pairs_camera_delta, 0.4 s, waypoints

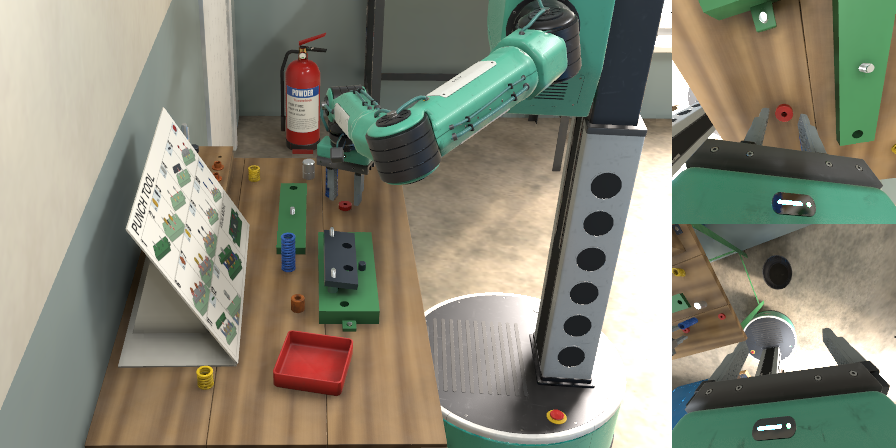R 19 -558 2059, -2 85 53, 8 -53 84, 110. L 20 -58 1836, -1 85 53, -92 -21 32, 44. Base. Camera 962, 2 -85 -53

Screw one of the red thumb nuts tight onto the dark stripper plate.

R: position x=+0 y=+0 z=+0 | L: position x=+0 y=+14 z=+9 rotation rx=-0.1 ry=-0.3 rz=+0.5 | base forward=+0 left=+0 turn_left=+0.0
